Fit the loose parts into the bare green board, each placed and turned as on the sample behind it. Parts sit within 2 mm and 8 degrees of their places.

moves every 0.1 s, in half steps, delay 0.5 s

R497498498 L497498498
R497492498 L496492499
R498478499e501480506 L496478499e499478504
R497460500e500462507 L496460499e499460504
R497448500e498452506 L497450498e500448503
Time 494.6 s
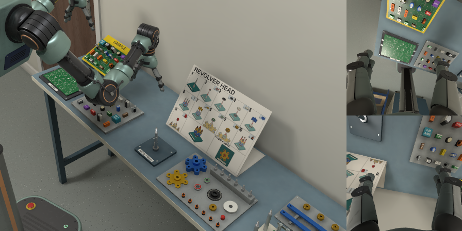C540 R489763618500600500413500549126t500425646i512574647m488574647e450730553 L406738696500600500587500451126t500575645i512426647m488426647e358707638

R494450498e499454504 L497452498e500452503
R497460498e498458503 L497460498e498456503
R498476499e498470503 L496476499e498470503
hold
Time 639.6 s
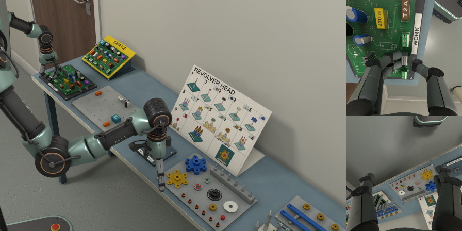C540 R502751481500600500470500595126t500425646i512574647m488574647e430718459 L368806681502600502426503433008t500514645i512488646m488488647e317698644

hold
Lm500497500
hold
L500496497
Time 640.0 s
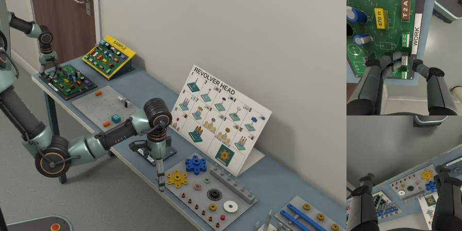C540 R502751481500600500470500595126t500425646i512574647m488574647e430718459 L368806681502600502426503433011t500515646i512487647m488487647e317698644

L498488499
L501476498t500501500i500499500m500499500
L505460496
L519454491t500502500i500498500m500498500
L545464479
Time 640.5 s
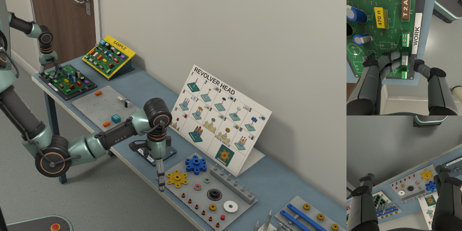C540 R502751481500600500470500595126t500425646i512574647m488574647e430718459 L368806682502600502426502433017t500518646i512483647m488483647e317698644

L574480467t500502500i500498500m500498500
L602492456
L618496451
L624498447501498498500
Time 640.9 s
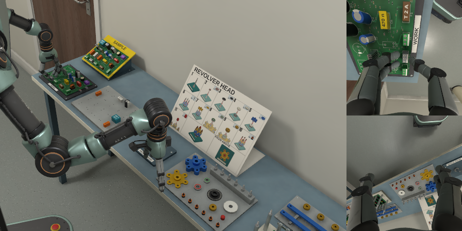C540 R502751481500600500470500595126t500425646i512574647m488574647e430718459 L369802681502600502426503433018t500518646i512483647m488483647e315693647

L628496445
L628498445
L625498448
L626498447
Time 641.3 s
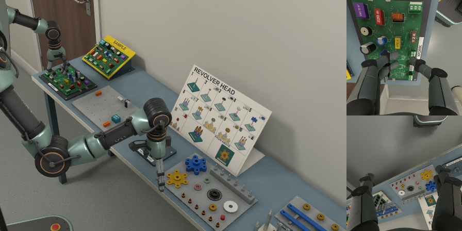C540 R502751481500600500470500595126t500425646i512574647m488574647e430718459 L383797676502600502426502433022t500520646i512481647m488481647e319699645

L625498448
L622498449501498498500
L620498449
L609498454
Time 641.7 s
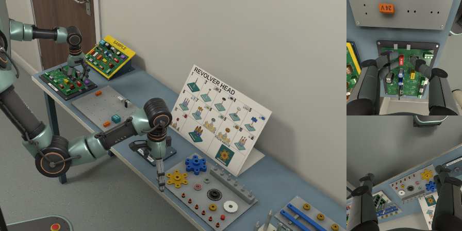C540 R502751481500600500470500595126t500425646i512574647m488574647e430718459 L409797665502600502426503432023t500521646i512480647m488480647e337717633

L594500460
L565508473503500500500
L533514485
L512512494
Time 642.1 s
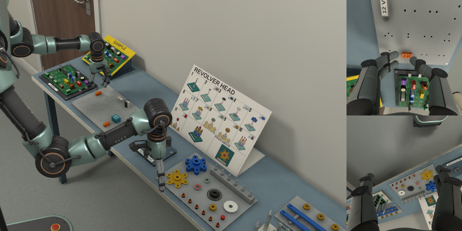C540 R502751481500600500470500595126t500425646i512574647m488574647e430718459 L435797655502600502427503432023t500521646i512480647m488480647e362724621

L500508500
hold
hold
hold
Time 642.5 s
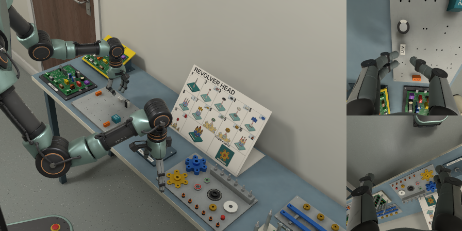C540 R502751480500600500470500595126t500425646i512574647m488574647e430718459 L455798647502600503427504432023t500521646i512480647m488480647e382722614

hold
L496508499
L496518499498500499500
L497524500
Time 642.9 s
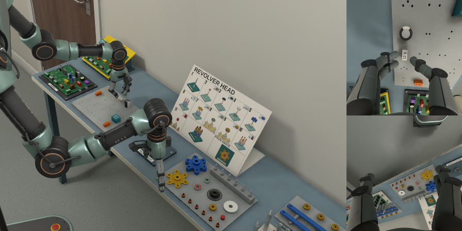C540 R502751481500600500470500595126t500425646i512574647m488574647e430718459 L457800646503600503427504432023t500521646i512480647m488480647e385721613

L497522500t500495500i500505500m500505500
L498518499t500494500i500506500m500506500
L498510499m500506500
L498502499t500494500i500506500m500506500
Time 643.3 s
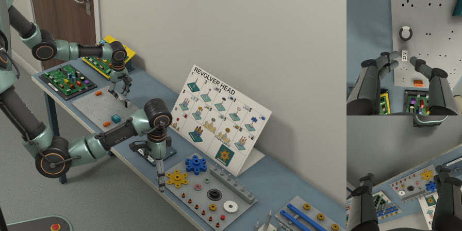C540 R502751480500600500470500595126t500425646i512574647m488574647e430718459 L457802646503600503427504432023t500521646i512480647m488480647e385720613

Lt500494500i500506500m500506500
Lt500499500i500503500m500503500
Lt500496498i500503498m500503498
Lt500493496i500505497m500506497
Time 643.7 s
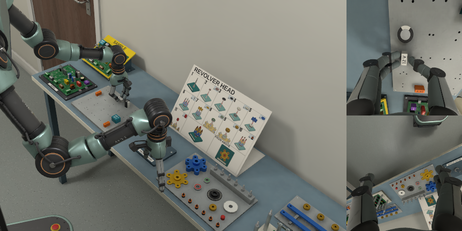C540 R502751481500600500470500595126t500425646i512574647m488574647e430718459 L457806646503600502427504432014t500516646i512485647m488485647e387720613

L497492500t500490496i500507497m500507497
L497478500
L486458505500494500500t500491496m500507497
L473442513500486500500
L445444527500472500500
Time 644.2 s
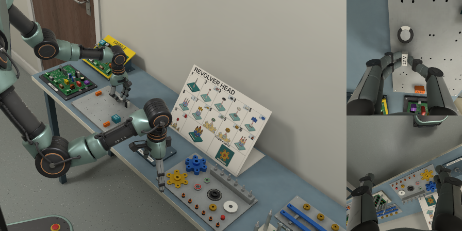C540 R502751480500600500470500595126t500425646i512574647m488574647e430718459 L457806646503600503427504432010t500515646i512487647m488488648e387719613

L420456541500458500500
L399476552500448500500
L390490558499442502500
L385498562499438502500
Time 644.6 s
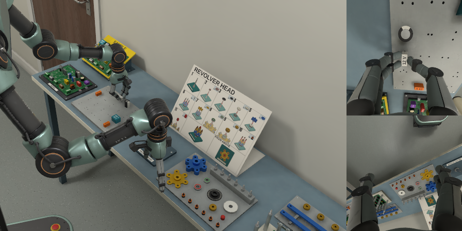C540 R502751481500600500470500595126t500425646i512574647m488574647e430718459 L455801647503600503429504430008t500513645i512488647m488488647e381722614

L382500562499436502500
L382500559498436499500
L382498559498436499500
L384498559500438500500
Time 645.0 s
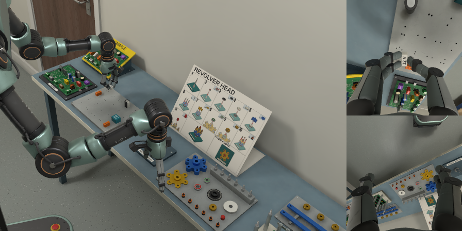C540 R502751480500600500470500595126t500425646i512574647m488574647e430718459 L442793654503600504449505414008t500513645i512488647m488488647e368724619

L383498560499438502500
L383498560497438500500
L384500559498438499500
L392508555500442500500
